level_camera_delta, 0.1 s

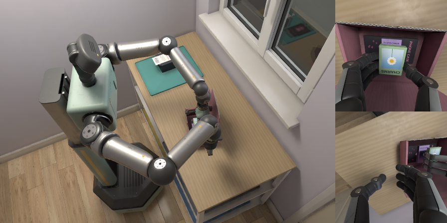R 115 1253 616, -2 98 20, -9 -20 97, 22, tips 0 -21 145, 23 19 146, 0 19 146, -23 19 147. L 101 1348 824, 0 100 -1, -9 1 100, 50, tips 0 34 145, 23 -33 146, 0 -33 147, -23 -34 147. Base. Camera 2202, -6 83 55, 100 7 0

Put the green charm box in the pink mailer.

R500500501500500500501t500501500i500500500m500500500r500500500 L502532498499500500485t500492498i500504499m500504499r500505499 B500500500
